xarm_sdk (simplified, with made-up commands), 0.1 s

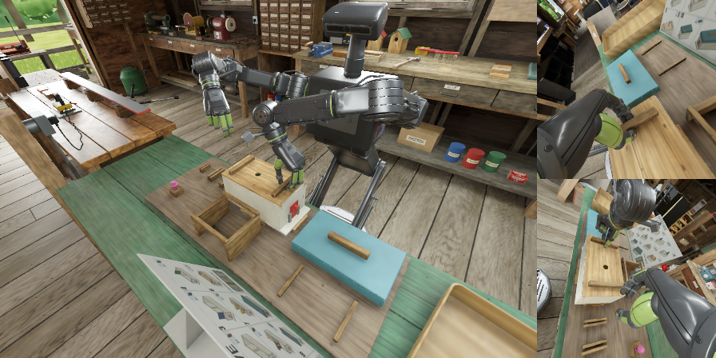R 442 -245 251, 0 1 -100, 51 86 1, 27, tips 15 26 125, 24 67 126, 6 68 126, -10 41 66, -22 39 59. L 452 19 150, 6 -8 -99, 2 -100 9, 16, tips 15 -26 125, 23 -57 124, 6 -58 124, -10 -42 56, -22 -42 51. Base. Camera 917 359 646, -58 -51 -63, -64 77 -4
right.set_servo_cartesian([442.3, -245.3, 250.5, 179.6, -0.1, 149.5])
right.set_gripper_position(236)
right.move_thumb(15.2, 25.9, 124.6)
right.move_index(24.2, 67.4, 125.6)
right.move_middle(6.3, 67.6, 125.7)
right.move_ring(-9.7, 40.6, 65.6)
right.move_little(-21.6, 39.3, 59.2)
left.set_servo_cartesian([452.1, 18.6, 150.3, 175.0, -3.1, 1.4])
left.set_gripper_position(142)
left.move_thumb(14.5, -26.4, 124.6)
left.move_index(22.6, -57.0, 124.5)
left.move_middle(6.4, -57.8, 124.0)
left.move_ring(-9.9, -42.4, 56.3)
left.move_little(-21.8, -41.6, 51.2)
base.move(0.0, 0.0, 0.0)

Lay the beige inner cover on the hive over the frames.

right.set_servo_cartesian([442.3, -245.4, 250.6, 179.6, -0.1, 149.5])
right.move_thumb(15.1, 26.0, 124.6)
right.move_index(24.2, 67.5, 125.6)
right.move_middle(6.2, 67.2, 125.6)
right.move_ring(-10.4, 40.7, 64.9)
right.move_little(-21.2, 39.3, 58.4)
left.set_servo_cartesian([451.8, 19.1, 149.5, 175.0, -3.1, 1.4])
left.set_gripper_position(275)
left.move_thumb(15.1, -24.6, 124.6)
left.move_index(23.1, -70.4, 125.5)
left.move_middle(6.4, -70.7, 125.0)
left.move_ring(-9.9, -40.2, 61.0)
left.move_little(-21.8, -40.5, 54.8)
base.move(0.0, 0.1, 0.0)
